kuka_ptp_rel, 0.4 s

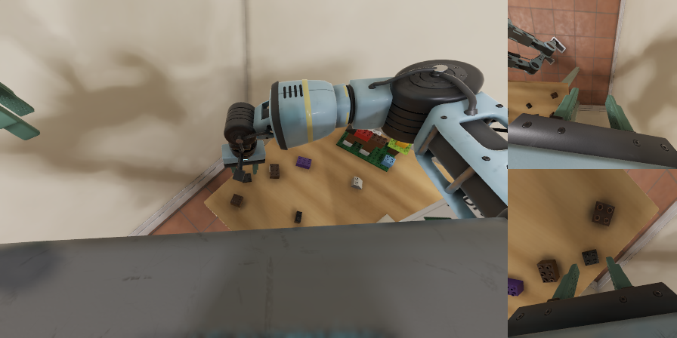R joints 112 9 -107 91 -95 72 78, 458 10 52, 0 1 -100, -9 100 1, 51. L joints 151 68 -99 118 -68 104 -3, 399 334 353, 1 0 -100, 82 57 1, 51. Torso joints 401. Base. Head -3 60. Camera 182 -3 549, 50 -3 -87, -5 -100 0

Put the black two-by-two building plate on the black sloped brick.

R: PTP_REL {A1 -3.29, A2 -0.26, A3 -1.56, A4 -2.59, A5 -2.45, A6 -2.64, A7 -1.12}
